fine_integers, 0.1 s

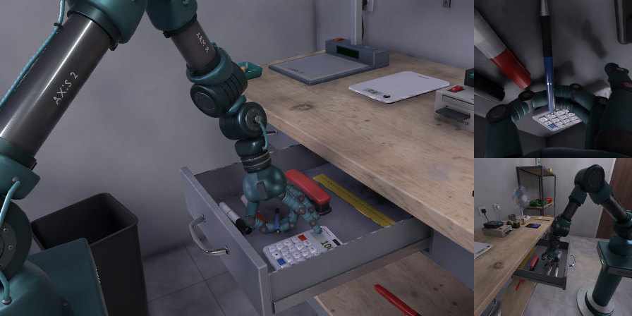R 529 136 710, 12 -28 -95, 88 -42 23, 3, tips 0 -14 128, 35 78 145, 12 7 129, -12 7 130, -35 77 145. Camera 176 -582 1280, 32 84 -44, 91 -40 -11
52887,13573,70986,24198,14785,-631,287,0,-1404,12801,3454,7772,14481,1151,682,12920,-1152,724,13017,-3455,7736,14520

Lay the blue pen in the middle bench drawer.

52885,13574,70641,24199,14787,-635,0,0,-1004,12601,3455,7777,14476,1151,282,12720,-1152,424,12817,-3454,7729,14526
